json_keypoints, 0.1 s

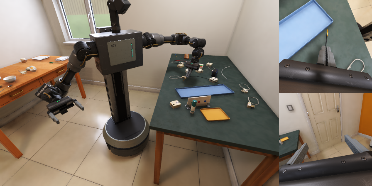R 453 -439 174, 94 34 -7, 34 -94 3, 110. L 361 484 83, 12 -54 -83, -98 -20 -1, 3. Base. Camera 1030 -380 588, -73 41 -55, 51 86 -3
{"right": {"points": [340.7, -479.6, 182.8, 431.4, -378.2, 172.1, 475.4, -500.4, 176.6]}, "left": {"points": [346.2, 548.8, 182.5, 349.9, 481.8, 82.4, 372.1, 486.4, 82.7]}, "base": [0.0, 0.0, 0.000]}

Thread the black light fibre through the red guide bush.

{"right": {"points": [341.0, -480.1, 181.9, 431.7, -378.7, 171.3, 475.7, -500.9, 175.7]}, "left": {"points": [372.4, 514.3, 189.4, 386.7, 447.6, 89.9, 410.5, 457.2, 90.2]}}
